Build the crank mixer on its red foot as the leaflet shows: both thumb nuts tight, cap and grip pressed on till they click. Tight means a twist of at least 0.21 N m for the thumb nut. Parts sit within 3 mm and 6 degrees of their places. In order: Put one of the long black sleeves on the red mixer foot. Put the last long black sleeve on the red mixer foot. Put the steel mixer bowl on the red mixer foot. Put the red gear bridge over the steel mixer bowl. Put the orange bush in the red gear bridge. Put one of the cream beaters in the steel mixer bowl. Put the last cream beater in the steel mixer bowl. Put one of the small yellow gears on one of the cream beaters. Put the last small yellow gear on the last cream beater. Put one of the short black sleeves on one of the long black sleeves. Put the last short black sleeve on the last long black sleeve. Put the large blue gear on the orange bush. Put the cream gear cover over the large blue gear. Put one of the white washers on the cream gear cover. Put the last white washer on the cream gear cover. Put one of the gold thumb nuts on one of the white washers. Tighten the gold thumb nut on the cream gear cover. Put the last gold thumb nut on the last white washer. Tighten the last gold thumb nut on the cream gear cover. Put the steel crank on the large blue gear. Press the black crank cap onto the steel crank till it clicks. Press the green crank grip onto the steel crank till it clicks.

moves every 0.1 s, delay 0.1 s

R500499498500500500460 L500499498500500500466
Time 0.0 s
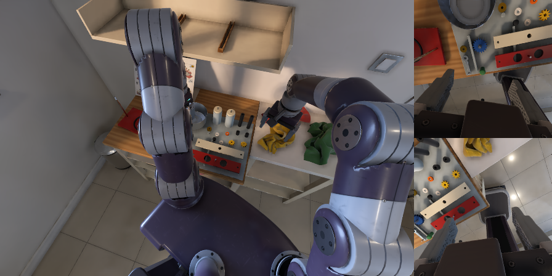C559 R570641341500600499579499438094e564549281 L476650373500600501579500439094e480541325 E538559

R504500493500500500460 L504499493
R511501485500500500460 L510499485
R520503473500500500488 L518499474
R527504462 L525499464
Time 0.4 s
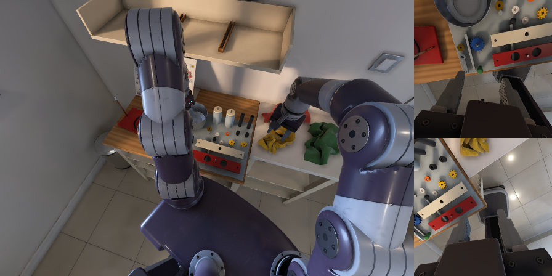C559 R574642335500600499579499438044e566547277 L480650367500600501579500439060e483539321 E538559

R532505456 L529500458
R533506455500500500500 L530500456
R533506455 L529501457
R533506455 L528501458
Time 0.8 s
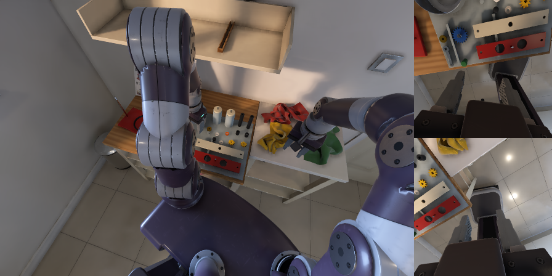C559 R587645317500600500579500438044e571541268 L492650351499600501579501439060e487535311 E538559

R533506455 L526500462
R532506455 L522500469
R533506455 L516500476
R532506457 L510500484
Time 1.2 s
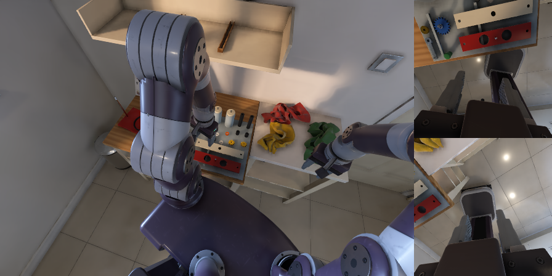C559 R601647299499600500579501438044e577539259 L502651338499600501579501439060e490533304 E538559

R528505461 L505500491
R524504467 L502499496
R518503475
R512502483
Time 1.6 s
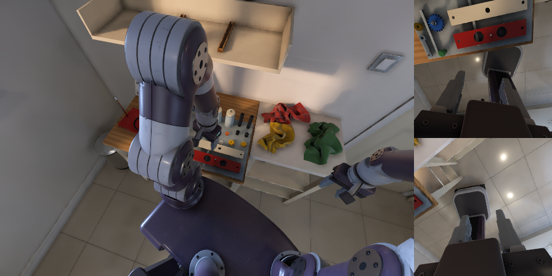C559 R611650285499600500579501438044e582538253 L503651335500600501579500439060e490533302 E538559

R506501491
R502500496
hold
hold
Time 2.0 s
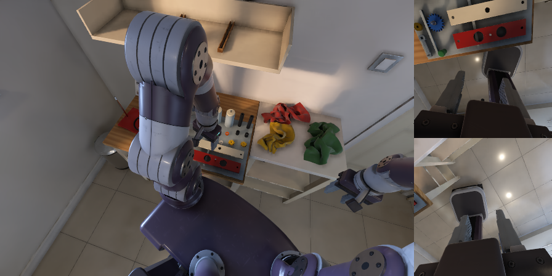C559 R613650282500600499579500438044e583538252 L503651335500600500579500439060e490533302 E538559

hold
hold
R500499499
R500498499
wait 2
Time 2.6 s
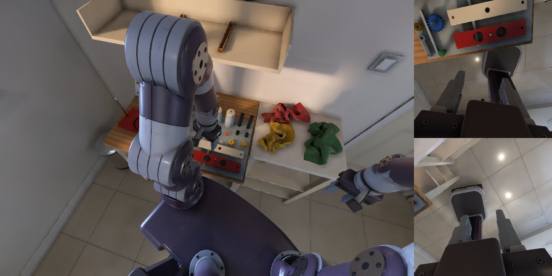C559 R613650282500600499579500438044e583538252 L503651335500600500579500439060e490533302 E538559

hold
B499502503
B497507512
L499499499 B494513525
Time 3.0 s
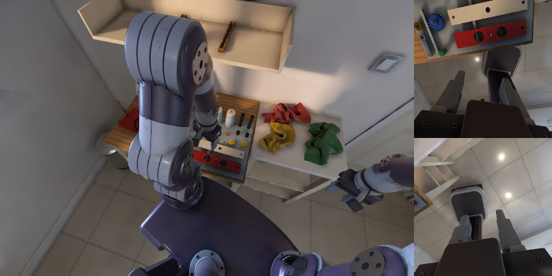C559 R613650282500600499579500438044e581538252 L503651335500600501579500439060e489533303 E538559

B490520537
L495500500 B486526548
B483532558
B481536566
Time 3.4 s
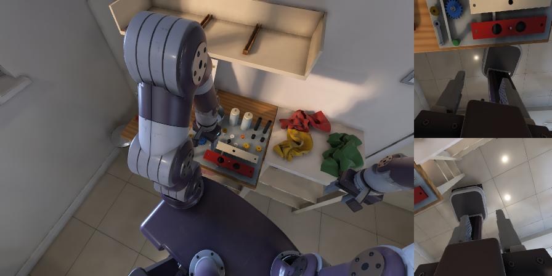C559 R613650282500600499579500438044e581538252 L502651335500600500579500439060e489533302 E538559

B480538572
B478540576
B477541579
B477541578
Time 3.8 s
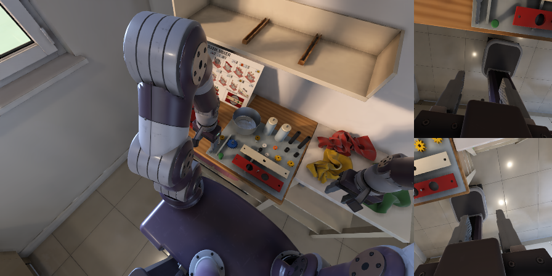C559 R613650282500600499579500438044e582538251 L503651335500600500579500439060e490533301 E538559

B478541576
B480538571
B482534564
B484530557
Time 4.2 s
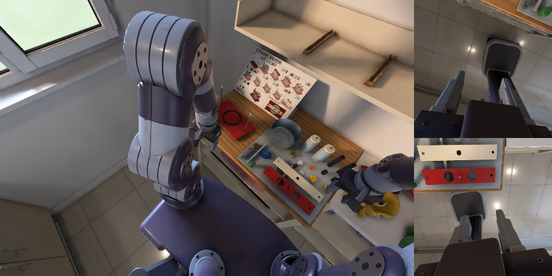C559 R614650282500600499579499438044e583538251 L503651335501600500579500439060e491533301 E538559

B487525547
B490520536
B494513524
B497506512
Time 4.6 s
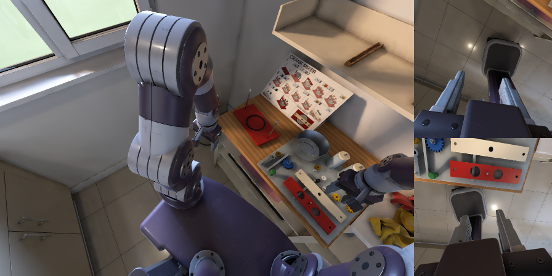C559 R614649282500600499579499438044e584538252 L504651335501600500579500439060e492533302 E538559

B502503507
B508504514
B515506526
R499500503500500500500 B522510538
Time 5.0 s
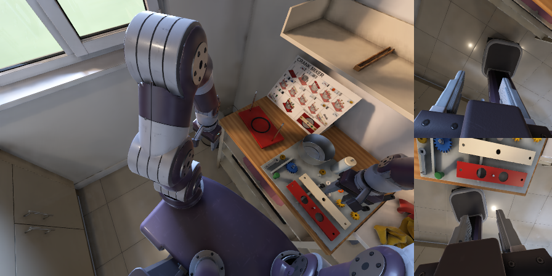C558 R613650283500600500579500438044e582538254 L503650336500600501579500439060e490533304 E538559

B528514549
B532517559
B536519567
B540521573
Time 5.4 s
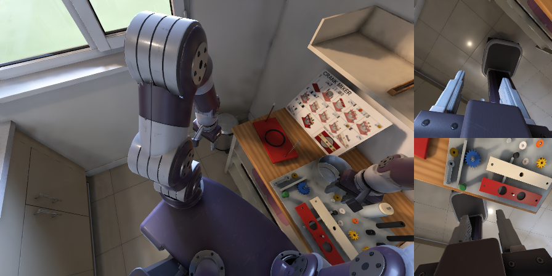C559 R613650282500600500579500438044e582538252 L503650335500600501579500439060e490533303 E538559

B541522576
B543523579
B542522578
B541522575
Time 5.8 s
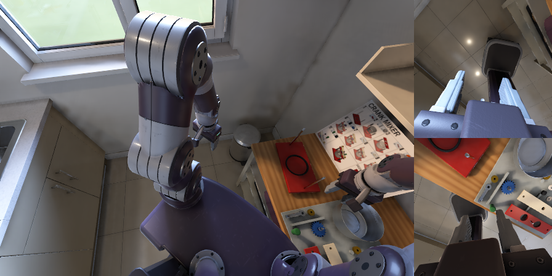C559 R613650282500600499579500438044e582538252 L503651335500600500579500439060e490533302 E538559

B539521571
B535519564
B531516557
B526513547
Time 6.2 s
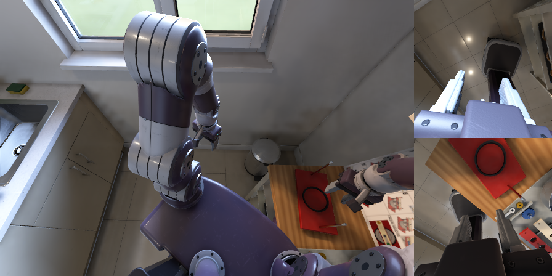C559 R613650282500600499579500438044e582538251 L503651334500600500579500439060e490533301 E538559

B520510536
B513507525
B506503513
hold
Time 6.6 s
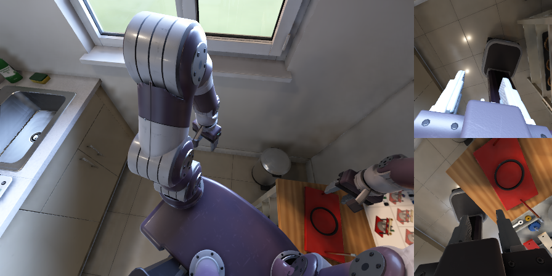C559 R613650281500600499579500438044e582538250 L503651334500600500579500439060e490533300 E538559

hold
hold
hold
hold
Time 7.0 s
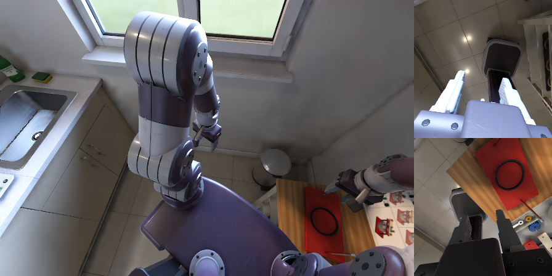C559 R613650282500600500579500438044e583538252 L503650335500600501579500439060e490533303 E538559

hold
hold
hold
E497500
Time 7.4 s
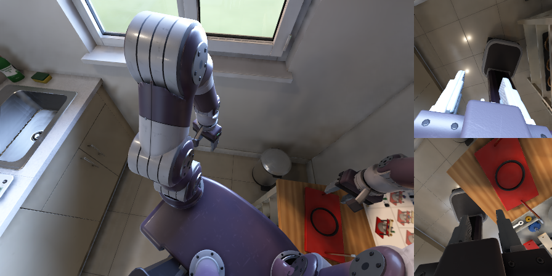C559 R613650282500600500579500438044e583538252 L503651335500600500579500439060e490533302 E538559

E484500
E461500
E432499
E403499
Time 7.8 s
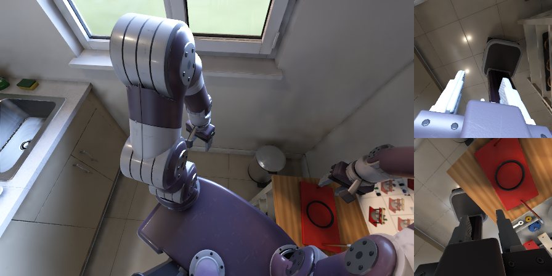C559 R606650297500600500586500449044e579538262 L489651334500600500586500450060e481533300 E530559

E377498
E356498
E341498
E333499
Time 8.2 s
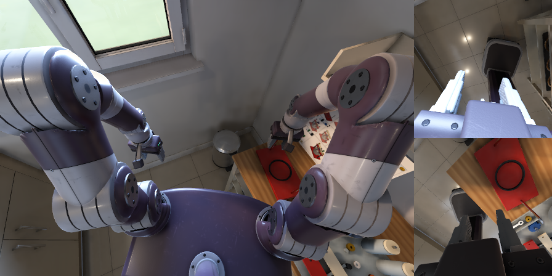C558 R555650342500600500600500504044e551538299 L437651311500600500600500505060e448533277 E497559

E332499
E339498
E350498
E369498
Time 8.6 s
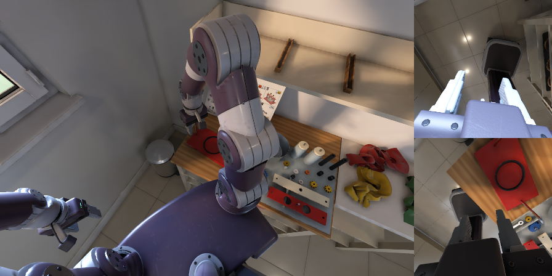C558 R472650350500600500573500568044e497538315 L402651249500600500573500568060e432533232 E457558

E395499
E424499
E455500
hold
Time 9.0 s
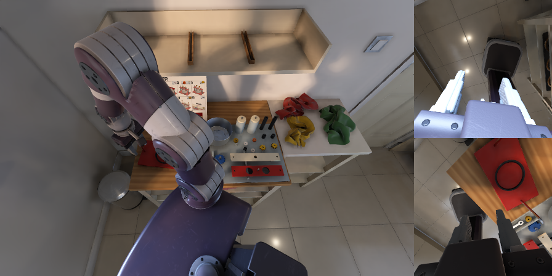C558 R430650330500600500543500590044e466538307 L403651210500600500542500591060e438533205 E435558

hold
hold
hold
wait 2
R511501505501502500500
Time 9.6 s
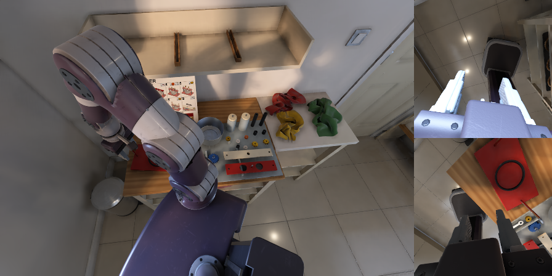C558 R427650328500600500540500592044e464538306 L404651208500600500540500592060e439533204 E433558

R522503512502505500490
R534505519502508501500
R544507525503510501500
R550508527504511501500
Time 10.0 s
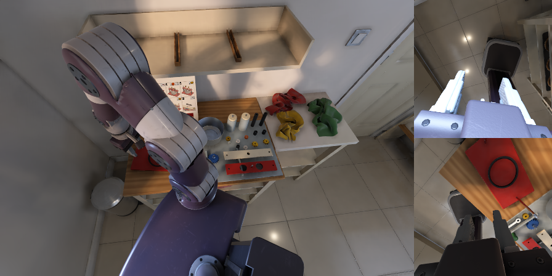C558 R438652334499600502548499588034e470537309 L404651208500600500540500592060e439533204 E433558

R550508527504511500500
R550507528504511500500
R550508528505511500500
R550508527505511500500
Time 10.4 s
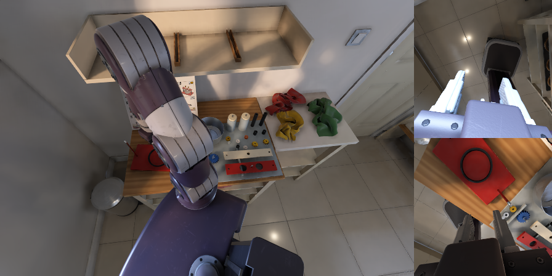C558 R459656345498600507561496579034e479537314 L404651208500600500540500592060e439533204 E433558

R550507527504511501500
R550507528504511501500
R551507528504511500500
R551507528504511500500
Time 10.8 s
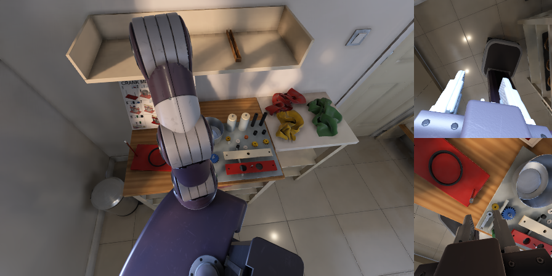C558 R479659357497599512573494568034e488540322 L404651208500600500540500592060e439533203 E433558

R551508528504511501500
R551508528505511501500
R552508527504511501500
R552508527504512501500
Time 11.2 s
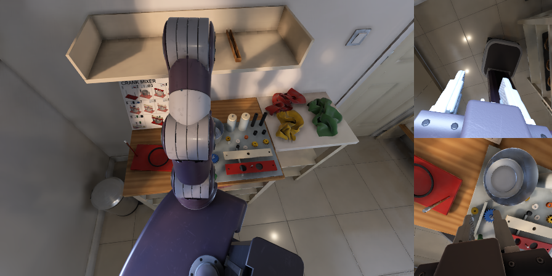C558 R500663369496598518583493555034e500545328 L404651208500600500540500592060e438533203 E433558

R550508526504511502500
R550508527504511502500
R549508527504511502500
R549508528504511502500
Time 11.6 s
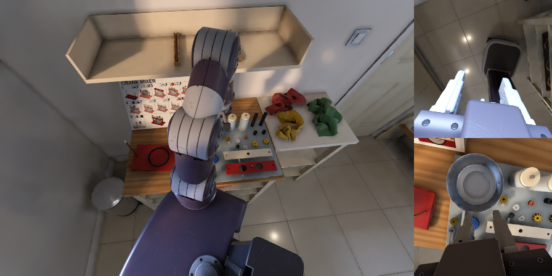C558 R521666380495597523591495541034e512552333 L404651208500600500540500592060e438533203 E433558

R549507528504511502500
R549507527504511503500
R550507528504511503500
R548507527503510503500
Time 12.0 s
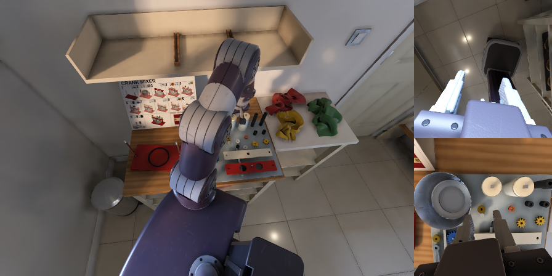C558 R542670392494596528597498525034e524562338 L404651208499600500540500592060e438533203 E433558

R548507527503509502500
R547508527503507502500
R546508526502505501500
R541507522
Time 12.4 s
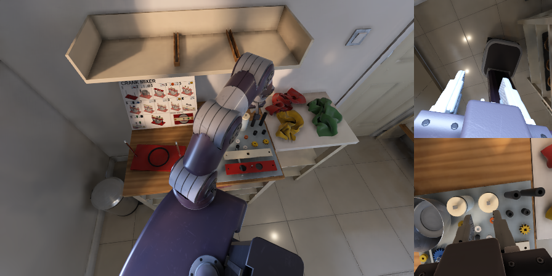C558 R562674403494595531599502514034e536575344 L403651208499600500540500592060e438533203 E433558

R532506517
R522504512
R514502508
R507500504
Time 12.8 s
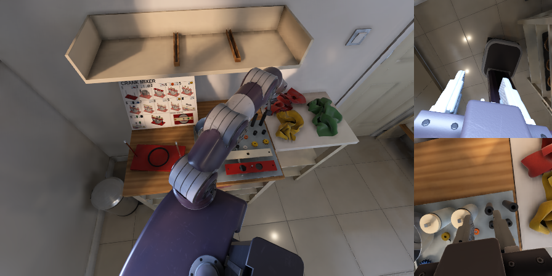C558 R574676410494595532599502513034e541586346 L403651207499600500540500592060e438533203 E433558

hold
hold
R499499500501500500500
hold
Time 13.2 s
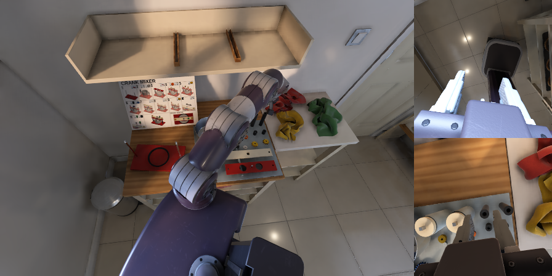C558 R576677411495595532599501513034e541586346 L403651208499600500540500592060e438533203 E433558

hold
hold
hold
R498498499
R497498498
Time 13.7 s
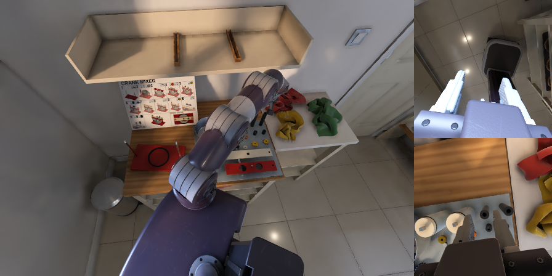C558 R576677411494594533599501513034e541586346 L403651208499600500540500592060e438533203 E433558

hold
hold
hold
R499509499
R500519499
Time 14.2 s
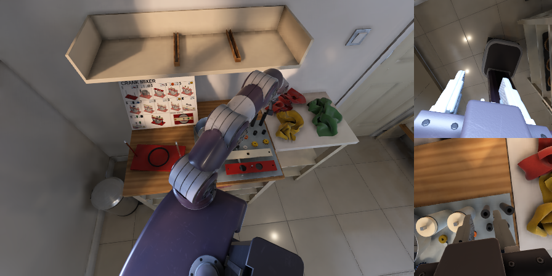C558 R575677411494594533599501513034e541587346 L403651208499600500540500592060e438533203 E433558

R501528498
R501532498501500499500
R500530498
R499524498
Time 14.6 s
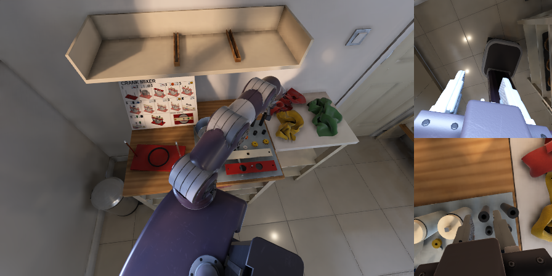C558 R576690410494594533599501513034e543596347 L403651208499600500540500592060e438533203 E433558

R499516499
R499510499
hold
hold
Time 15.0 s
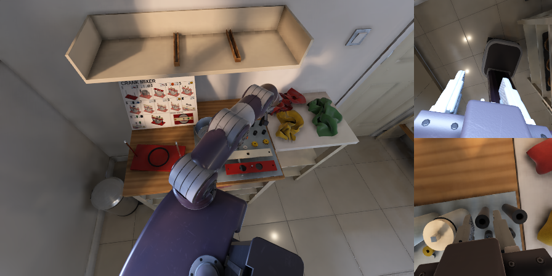C558 R576696410495594533599501513034e543600348 L403651207499600500540500592060e438533203 E433558

hold
R499499499500500500466
hold
hold
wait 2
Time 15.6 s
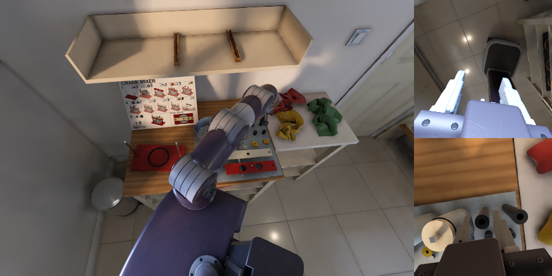C558 R576696410495594533599501513021e543600348 L403651208499600500540500592060e438533203 E433558

hold
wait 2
R499488500
R499478499
R499473497
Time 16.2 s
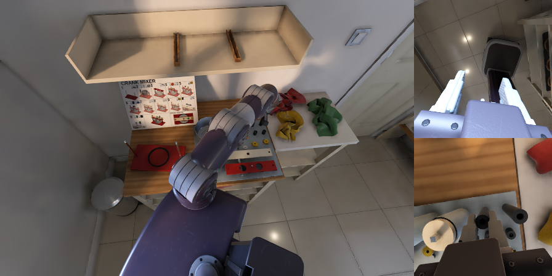C558 R576693410495594533599501513021e543596347 L403651207499600500540500592060e438533203 E433558

R498475494
R493477483
R489479472
R486480465
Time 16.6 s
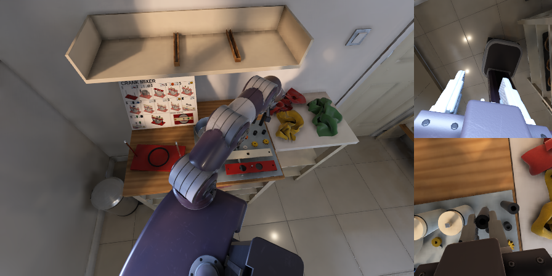C558 R574684405495594534599500513021e541584343 L403651207499600500540500592060e438533203 E433558

R486480464499500500500
R489481471
R490483480
R486486488498496500500
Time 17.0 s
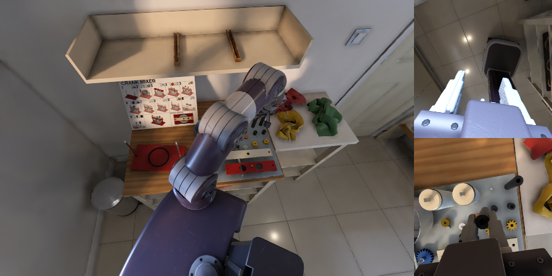C558 R569675393496594534599500512021e538571337 L403651208499600500540500592060e438533204 E433558

R479487490498492499500
R467487489498488499500
R458487486497484499500
R453487484497482499500
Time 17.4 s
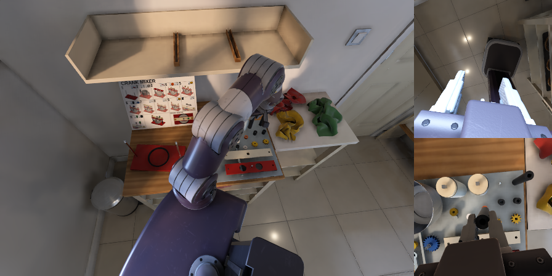C558 R558670388493595530597499526021e531563334 L403651208499600500540500592060e438533203 E433558

R453487484497482499500
R454487485497482500500e479479495 Le501500500
R455487485498482500500
R454487484498482500500
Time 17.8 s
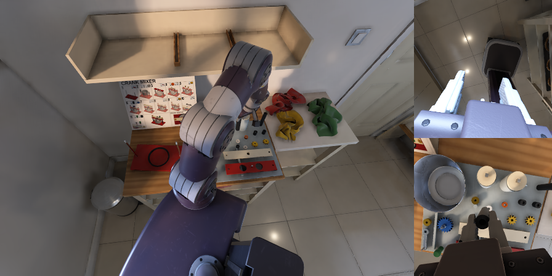C558 R539665382488596524587499550021e522554331 L404651208499600500540500592060e439534203 E433558

R453487484498482501500
R452486484498481501500
R453486484499481501500
R454487484499482502500
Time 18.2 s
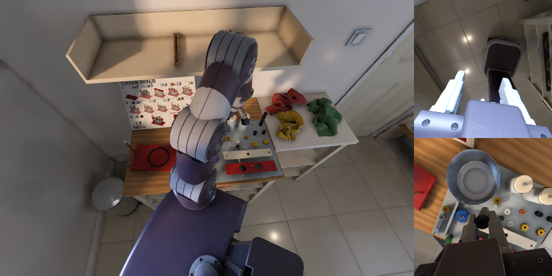C558 R520660375482597518571500571021e511548326 L404651208499600500540500592060e439534203 E433558

R453487484499482502500
R454486484499482502500
R454486484500481503500
R453486485500481503500
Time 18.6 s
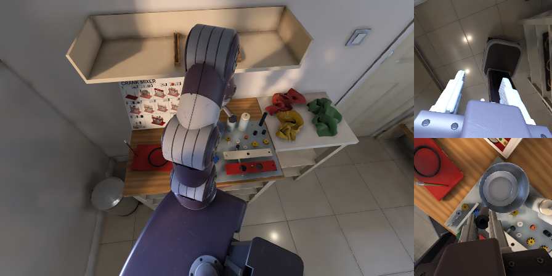C558 R501654369477597512550501587021e502543321 L404651208499600500540500592060e439534203 E433558

R453486485500482503500
R454486484501482503500
R455486484501482504500
R459487486501484504500
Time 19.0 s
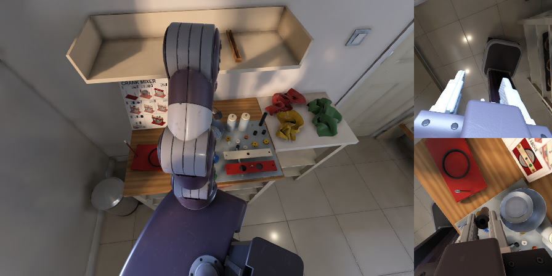C558 R481649362472596506525501597021e495540315 L404651208499600500540500592060e439534203 E433558

R464489488501486504500
R473493491501490503500
R481498494500493502500
R490504496500496502500
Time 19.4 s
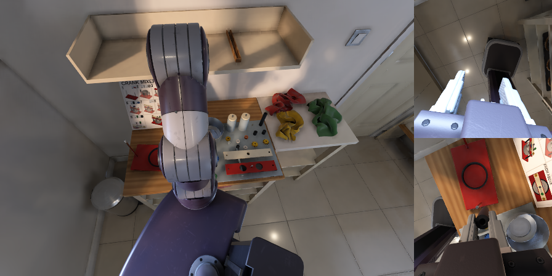C558 R468646358467595502508501600021e491539312 L404651208499600500540500592060e439534204 E433558

R496508498500498501500
R500506499
R500502500
hold
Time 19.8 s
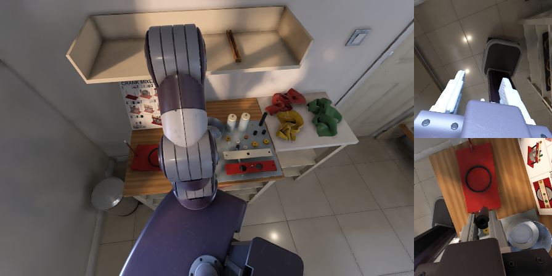C558 R466648357466594501505501600021e491540314 L404651208499600500540500592060e439534203 E433558

hold
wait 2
R501500500
hold
R501499500
